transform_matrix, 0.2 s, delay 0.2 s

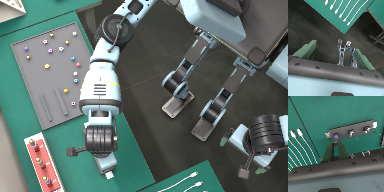R 656 -31 904, 0 0 -100, -42 -91 0, 14. L 426 284 1056, 0 0 -100, 0 -100 0, 110. Base. Camera 833 216 2099, -32 -22 -92, -64 76 4
right matrix: 0.908 -0.419 0.005 0.656 -0.419 -0.908 0.000 -0.031 0.004 -0.002 -1.000 0.904; gripper: 0.014
left matrix: 1.000 0.000 0.001 0.426 0.000 -1.000 0.000 0.284 0.001 0.000 -1.000 1.056; gripper: 0.110
base: 0.000 0.000 0.000

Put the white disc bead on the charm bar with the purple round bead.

right matrix: 0.908 -0.419 0.005 0.656 -0.419 -0.908 0.001 -0.031 0.004 -0.003 -1.000 0.899; gripper: 0.011
